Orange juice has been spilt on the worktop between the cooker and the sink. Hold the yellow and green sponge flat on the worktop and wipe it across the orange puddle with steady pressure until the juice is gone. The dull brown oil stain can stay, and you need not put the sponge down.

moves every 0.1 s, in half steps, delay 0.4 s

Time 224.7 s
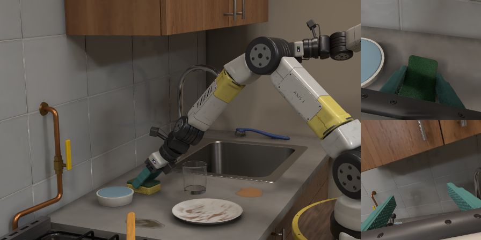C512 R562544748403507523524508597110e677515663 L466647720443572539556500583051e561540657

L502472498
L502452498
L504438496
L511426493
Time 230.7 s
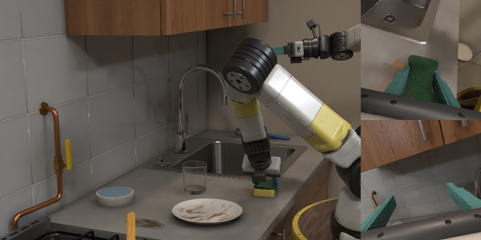C512 R562544747403507523524508597110e677515663 L567649711523572566594501467049e540540601

L448502517
L448504517
L452504515
L459504512
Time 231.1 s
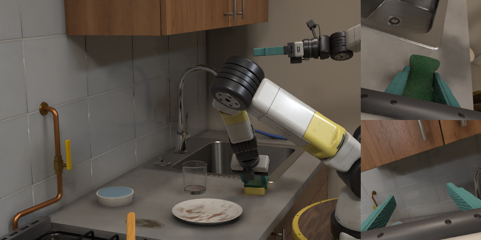C512 R562545747403507523524508597110e677514663 L558649716524572566594500466049e533550599

L469502509
hold
hold
hold
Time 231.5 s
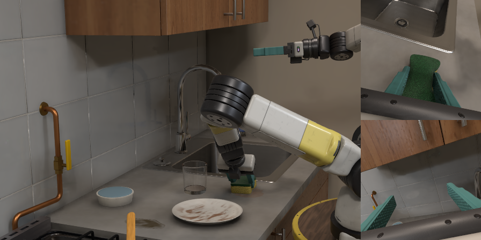C512 R562545747403507523524508597110e677514663 L548649719524571566594500466049e527560596

L500480500
L498458502
L501434510
L508414519
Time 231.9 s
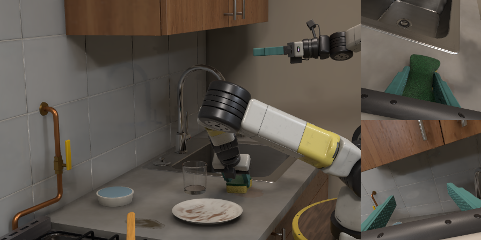C512 R562545747403507523524508597110e677515663 L546649720524571566594500466049e525563596

L517406530
L520406538
L522414541
L520426538e517470532
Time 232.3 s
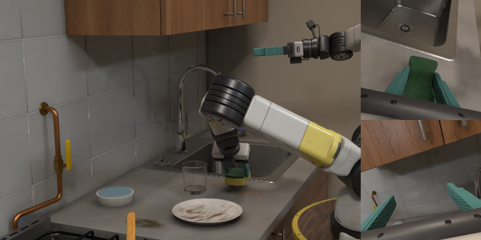C512 R562545747403507523524508597110e677515663 L546638722523572566594500467048e527560594

L515444530
L510462519
L505482509
hold
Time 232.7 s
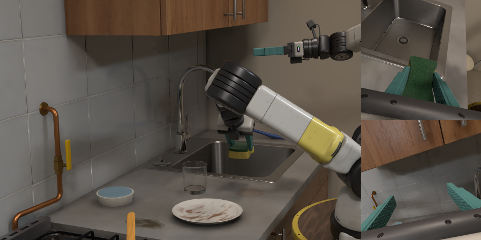C512 R562545747403507523524508597110e677515663 L550619730523572566594500467048e531552598

L502498498
hold
hold
hold
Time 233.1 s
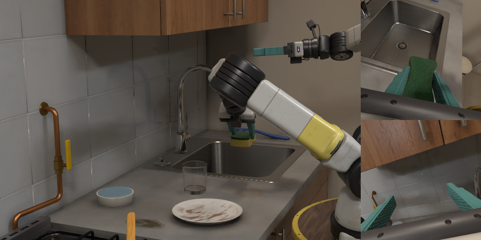C512 R562545748403507523524508597110e677515663 L551612734523572566594500467048e534548602

hold
hold
hold
hold
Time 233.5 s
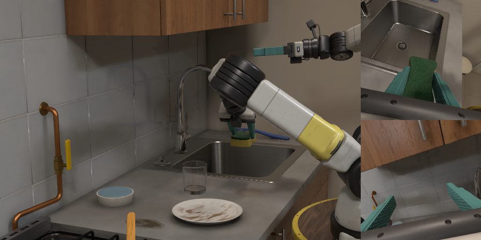C512 R562545748403507523524508597110e677515663 L551612734523572566594500467048e534548602

hold
hold
hold
hold
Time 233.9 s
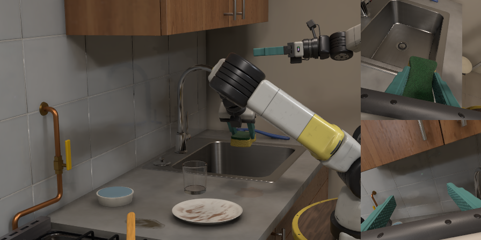C512 R562545748403507523524508597110e677515663 L551612734523572566594500467048e534548602

hold
hold
hold
hold
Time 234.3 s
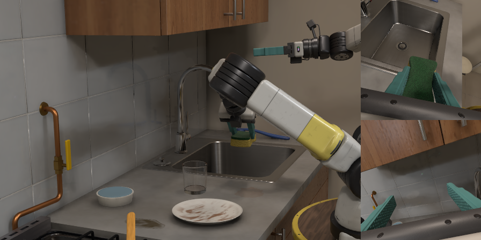C512 R562545748403507523524508597110e677515663 L551612734523572566594500467048e534548602

hold
hold
hold
hold
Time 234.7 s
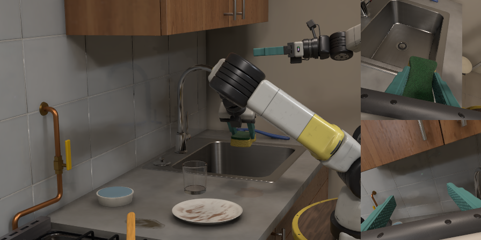C512 R562545748403507523524508597110e677515663 L551612734523572566594500467048e534548602

done
